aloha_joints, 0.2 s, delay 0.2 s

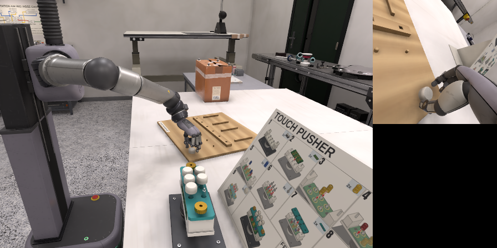R joints 102 51 54 97 -124 -70 108, 550 -277 774, 0 0 -100, 64 -77 0, 22, tips 12 16 105, 12 63 106, 5 37 62, -8 34 55. Torso joints 683. Base. Camera 362 -1067 1220, 19 90 -39, 98 -20 2
[1.787, 0.891, 0.939, 1.685, -2.173, -1.217, 1.893, 0.27, 0.012, 0.016, 0.105, 0.012, 0.063, 0.106, 0.005, 0.037, 0.062, -0.008, 0.034, 0.055, 0.683, 0.000, 0.000, 0.000]

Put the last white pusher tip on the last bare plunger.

[1.772, 0.885, 0.931, 1.677, -2.184, -1.204, 1.908, 0.25, 0.012, 0.018, 0.105, 0.012, 0.060, 0.106, 0.005, 0.037, 0.062, -0.008, 0.034, 0.055, 0.683, 0.000, 0.000, 0.000]
